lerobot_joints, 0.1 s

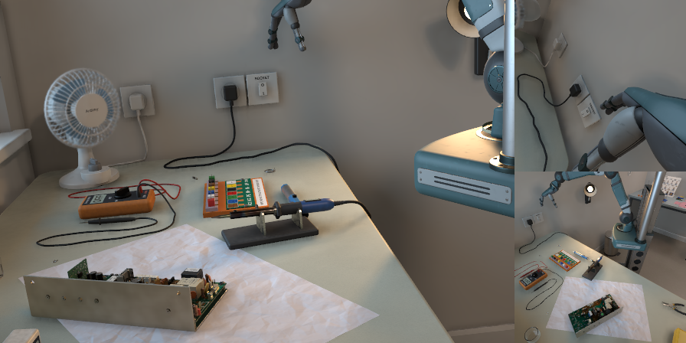R joints -1 20 85 36 -1, 685 26 278, 3 -1 -100, 100 3 3, 96, tips 15 -12 123, 21 106 124, 4 106 125. Torso joints 491. Base. Camera -599 1014 417, 80 -54 -27, -58 -81 -9
{"j1.pos": -1.0, "j2.pos": 20.3, "j3.pos": 85.0, "j4.pos": 35.8, "j5.pos": -0.6, "grip.pos": 100, "thumb_x.pos": 15.0, "thumb_y.pos": -12.0, "thumb_z.pos": 123.1, "index_x.pos": 21.2, "index_y.pos": 105.6, "index_z.pos": 124.3, "middle_x.pos": 4.0, "middle_y.pos": 106.3, "middle_z.pos": 125.3, "t1.pos": 490.7, "forward.pos": 0.0, "left.pos": 0.0, "turn_left.pos": 0.0}

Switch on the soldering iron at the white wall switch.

{"j1.pos": -1.9, "j2.pos": 18.1, "j3.pos": 92.9, "j4.pos": 22.6, "j5.pos": -5.4, "grip.pos": 100, "thumb_x.pos": 15.0, "thumb_y.pos": -12.0, "thumb_z.pos": 123.1, "index_x.pos": 21.2, "index_y.pos": 105.6, "index_z.pos": 124.3, "middle_x.pos": 4.0, "middle_y.pos": 106.3, "middle_z.pos": 125.3, "t1.pos": 490.7, "forward.pos": 0.0, "left.pos": 0.0, "turn_left.pos": 0.0}
